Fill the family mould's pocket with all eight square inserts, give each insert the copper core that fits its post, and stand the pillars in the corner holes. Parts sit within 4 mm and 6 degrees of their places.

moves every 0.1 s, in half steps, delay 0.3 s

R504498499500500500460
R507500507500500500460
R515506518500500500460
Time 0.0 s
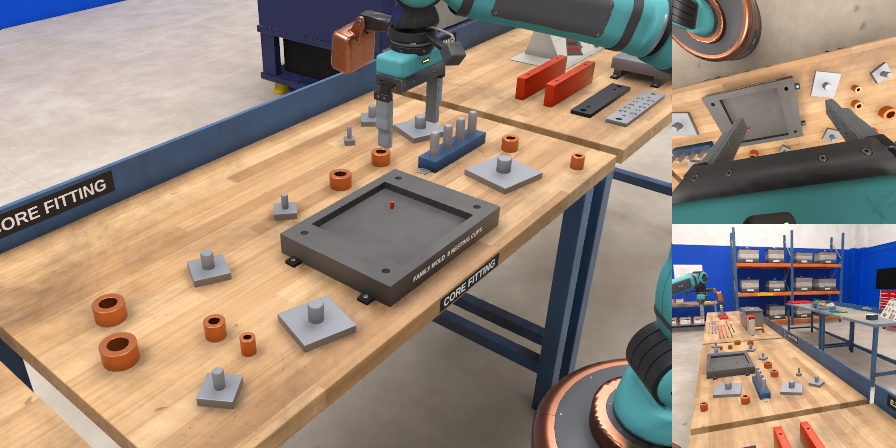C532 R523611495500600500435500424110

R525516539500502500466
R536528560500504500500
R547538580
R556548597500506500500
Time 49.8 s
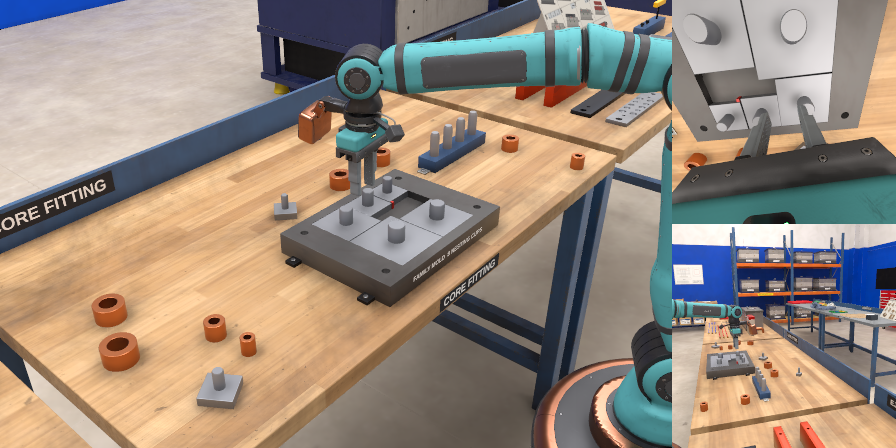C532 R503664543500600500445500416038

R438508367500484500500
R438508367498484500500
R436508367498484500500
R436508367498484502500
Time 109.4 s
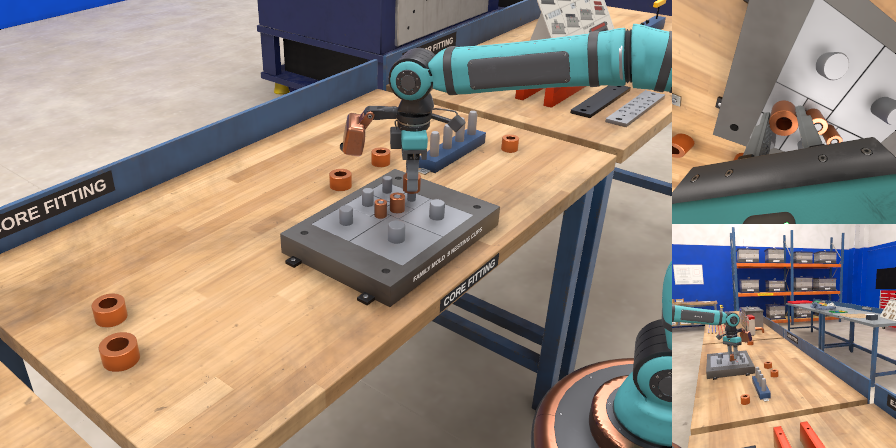C532 R532672566500600500498500400033

R502512500
R502512500
R502512500
R502512500
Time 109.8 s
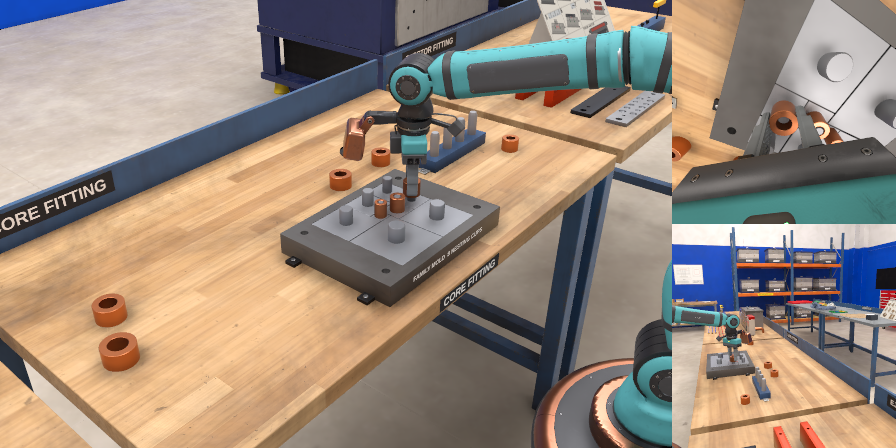C532 R531674566500600500498500400033

R502512500
R502510500
hold
hold
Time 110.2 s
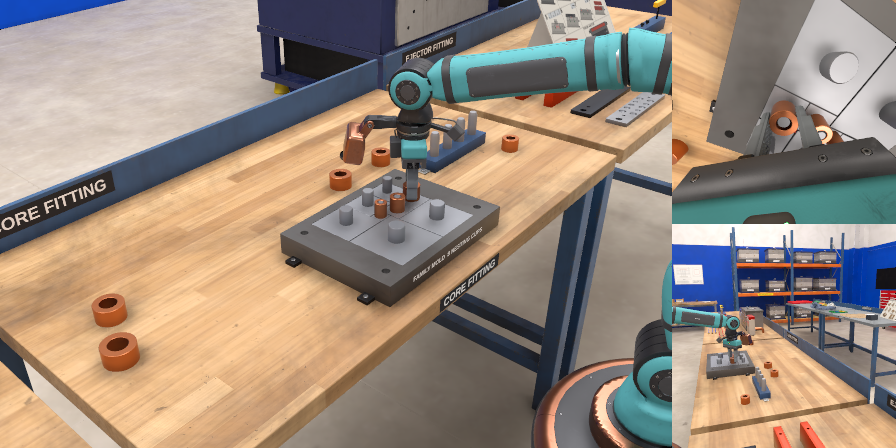C532 R531676566500600500498500400033

R502502500500500500513
R502500500
R502496500
R502480500
R504462499
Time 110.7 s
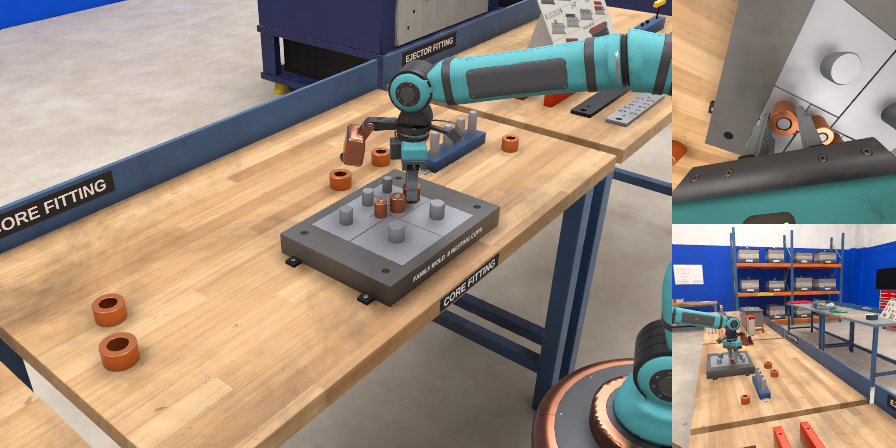C532 R532677566500600500498500400046

R507438507500502500500
R517422518500506500500
R541432549500518500500
R567456580500530500515
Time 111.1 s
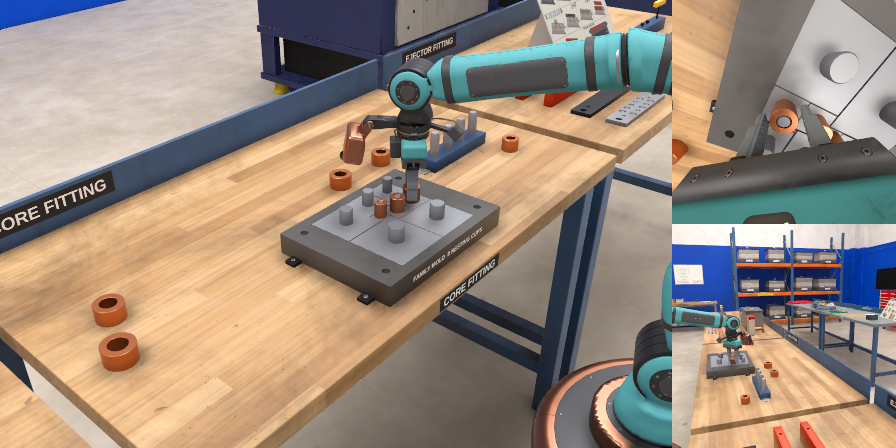C532 R532674566500600500498500400046

R587482603500538500500
R596500612500540500500
R598512614502542500500
R598516616502542500500
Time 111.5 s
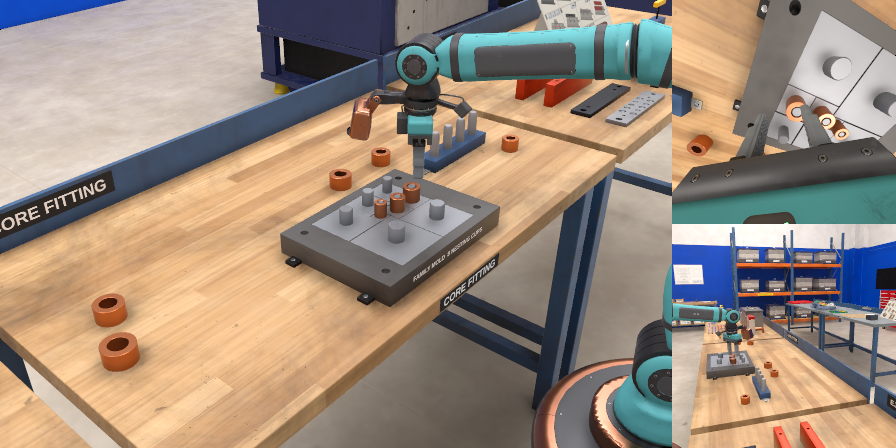C532 R538664574500600500487500401056

R598518616502542500500
R599518618502542500500
R598518616502542498500
R598520616502542498500
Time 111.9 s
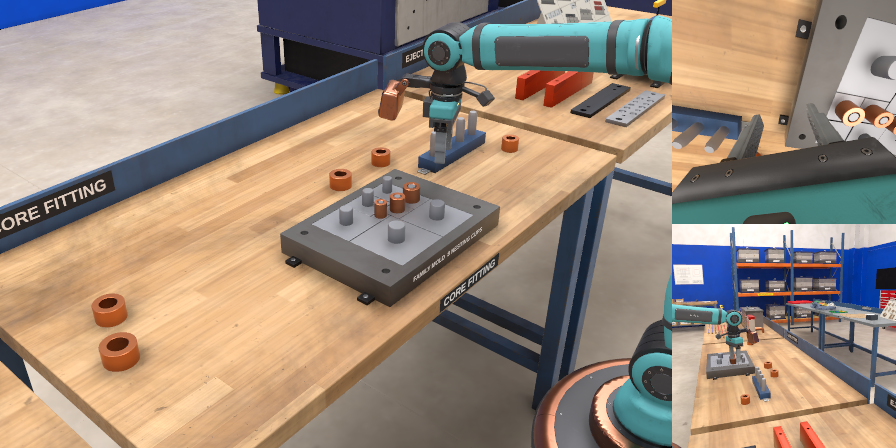C532 R554666593500600500464500407061

R598520616500542498500
R599520618502542500500
R599518618502542500500
R598518616502542500500
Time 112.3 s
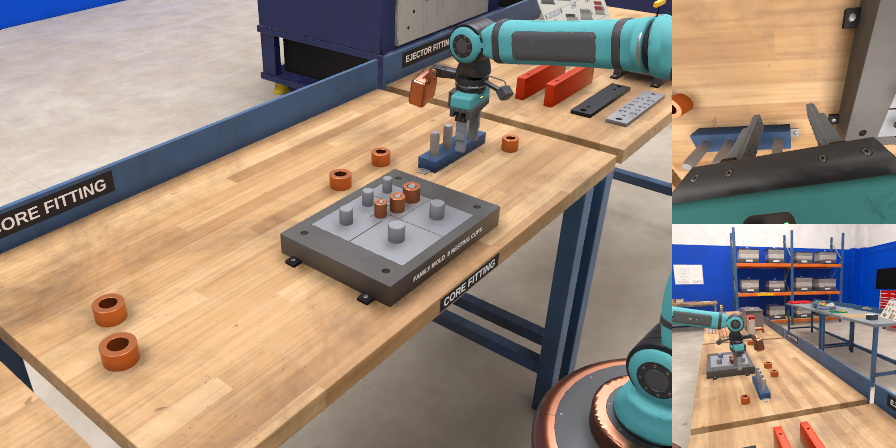C532 R569669611500600500443500418061

R596518614502542498500
R591518609502540498500
R582518596502536498500
R567520580502528500500
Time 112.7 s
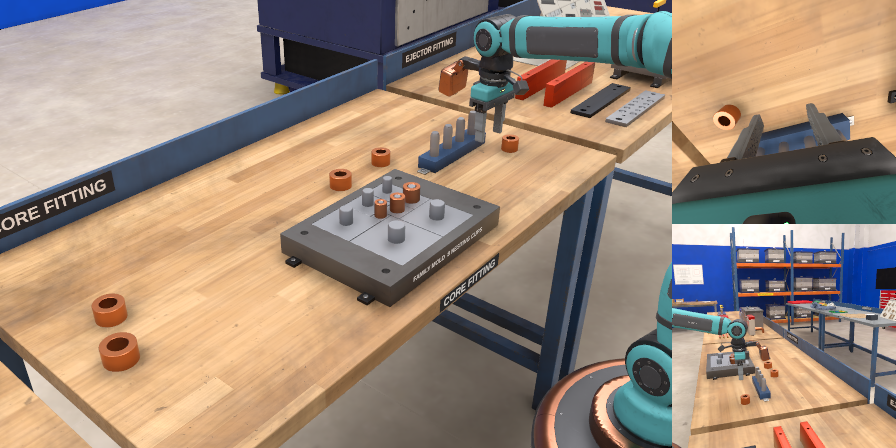C532 R585672630499600499425499433061

R546522554502520500500
R526524531
R512520511
R504510501
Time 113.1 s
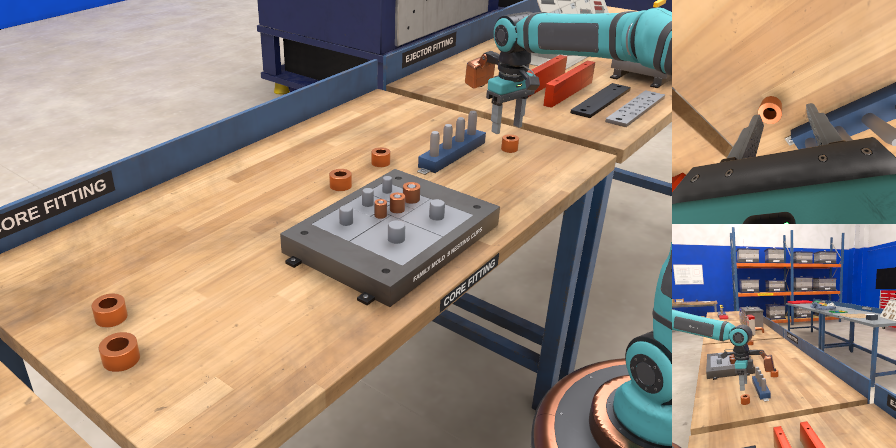C532 R598675646500600500414500449061

hold
hold
hold
R500504498
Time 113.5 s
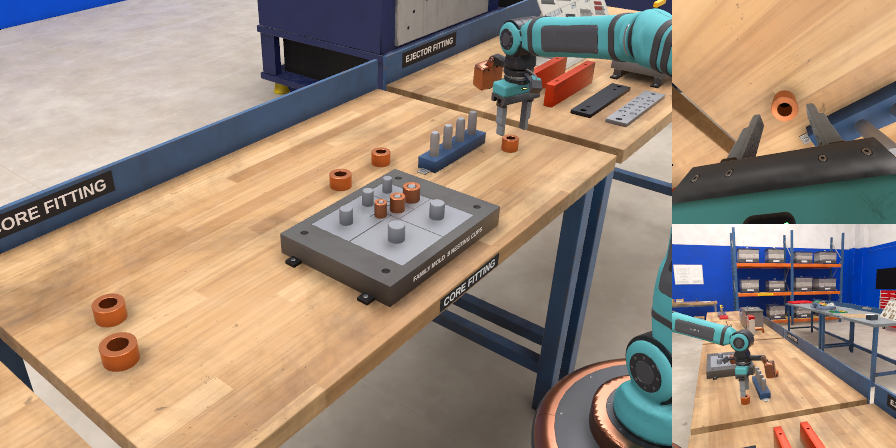C532 R600679648500600500412500452061

R499518496
R497532496
R499544496
R500542498
R500532498
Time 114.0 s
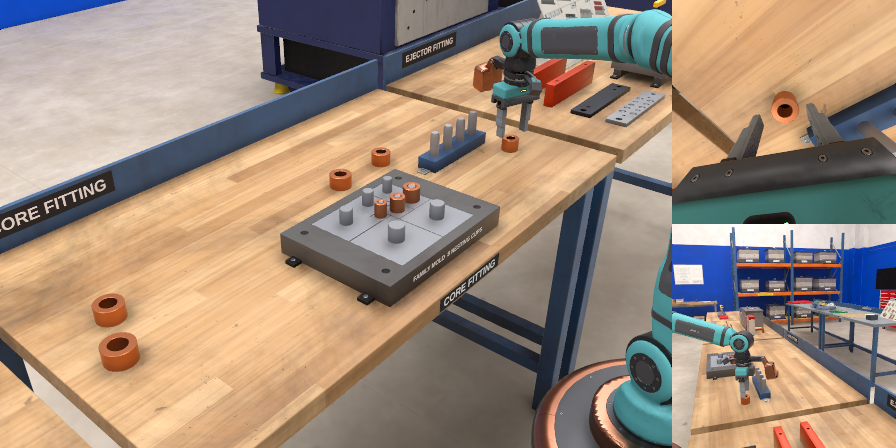C532 R600681648500600500412500452061

R500520498500500500460
R500510498500500500460
R500502498500500500460
R500500498500500500490
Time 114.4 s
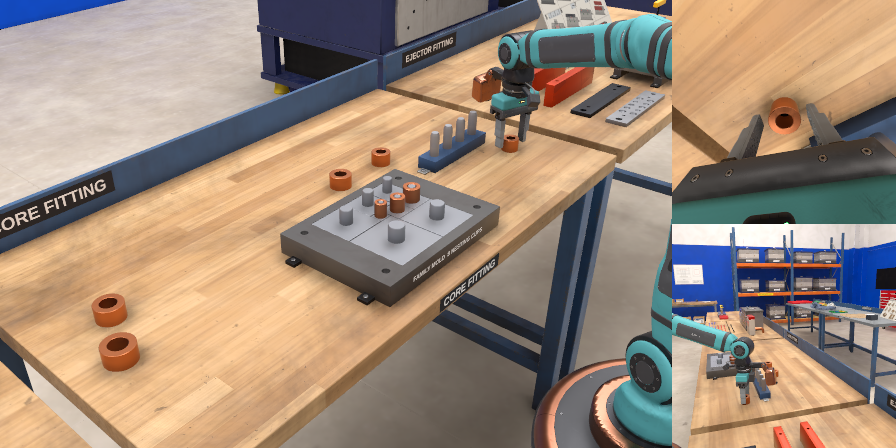C532 R600687648500600500412500452048

R500500498500500500490
R500500498500500500490
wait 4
R497488494
R490474487
R469460468
R447452449
R424452428
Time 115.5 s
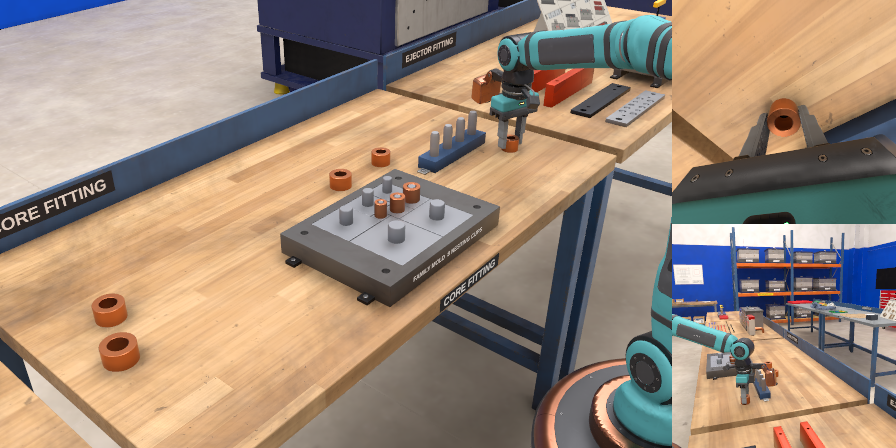C532 R600687648500600500412500452040

R407456412
R398460403
R395462399
R393462397
